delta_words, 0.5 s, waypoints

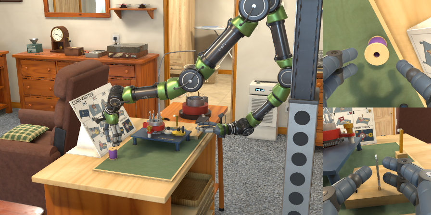R 190 735 2161, -92 3 39, 39 0 92, 14, tips 0 -16 146, 12 15 147, -12 15 146. L -237 701 1882, 2 100 -3, -58 3 81, 52, tips 0 35 146, 12 -34 147, -12 -34 147. Base. Camera 795, 0 28 96, 100 1 0

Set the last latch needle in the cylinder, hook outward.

R left 3 down 1 away 2 tipaway 0 close 9t500505500i500495500m500496500 L right 0 open 1t500500500m500500500 B500500500
